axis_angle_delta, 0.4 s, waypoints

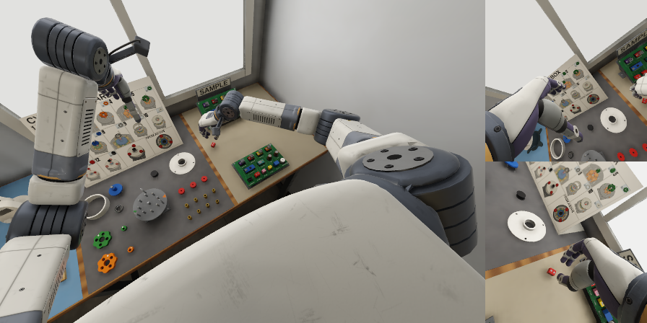R 598 -186 78, 3 -3 -100, 79 62 0, 24, tips 15 27 124, 23 66 125, 6 66 126, -10 40 66, -22 39 60. L 609 17 336, 0 0 -100, -100 0 0, 96, tips 15 12 123, 21 -106 124, 4 -106 125, -13 -107 122, -28 -104 102. Base. Camera 107 -36 688, 44 -27 -86, -53 -85 0

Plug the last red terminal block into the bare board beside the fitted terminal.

right position: 0.0 0.0 -2.5; rotation: 0.76 0.65 -0.01 2.2; gripper: 2.4; thumb: 0.0 0.0 0.0; index: 0.0 0.0 0.0; middle: 0.0 0.0 -0.1; ring: 0.0 0.0 -0.1; little: 0.0 0.0 -0.1
left position: 0.0 0.0 0.0
base: 0.0 -0.1 0.0
